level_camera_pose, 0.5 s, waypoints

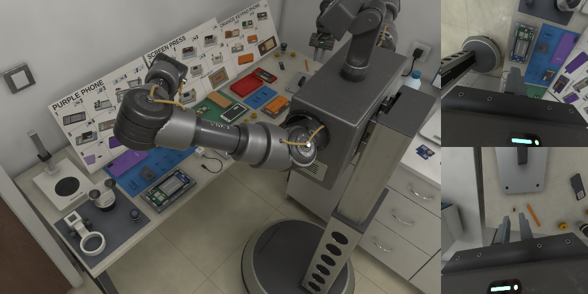R 482 1062 1509, 0 100 0, -93 0 37, 19. L -158 861 774, 0 100 0, -72 0 69, 0. Base. Camera 1967, 0 75 66, 100 0 0
R620765627500600500407500537019 L461715443500600500428500569000 B500500500

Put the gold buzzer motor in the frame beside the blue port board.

R620776627500600500423500563019
